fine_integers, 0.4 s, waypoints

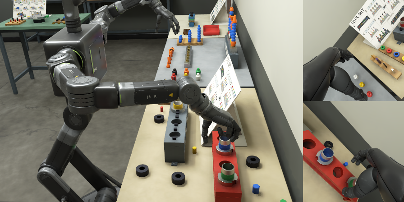R 585 -392 216, 0 -1 -100, 97 23 0, 70, tips 15 4 124, 23 89 125, 6 89 125, -10 40 66, -22 39 60. L 331 448 343, 0 0 -100, -94 34 0, 96, tips 15 12 123, 21 -106 124, 4 -106 125, -13 -107 122, -28 -104 102. Base. Camera 531 -1297 832, -16 87 -46, 99 14 -7
58528,-39247,21626,19402,24577,-129,7009,1530,400,12424,2336,8903,12545,642,8915,12483,-1015,4006,6613,-2150,3865,5974,33077,44808,34286,-17985,25742,-78,9600,1505,1198,12309,2110,-10567,12423,397,-10620,12530,-1255,-10690,12154,-2813,-10438,10222,0,0,0

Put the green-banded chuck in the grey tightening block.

61333,-45835,19642,18173,25643,-52,7057,1491,391,12407,2334,8923,12544,645,8933,12484,-1021,4006,6590,-2124,3863,5982,33126,44785,34280,-17990,25750,-60,9600,1504,1196,12309,2111,-10563,12425,397,-10616,12531,-1256,-10692,12153,-2813,-10436,10223,4,-15,-1
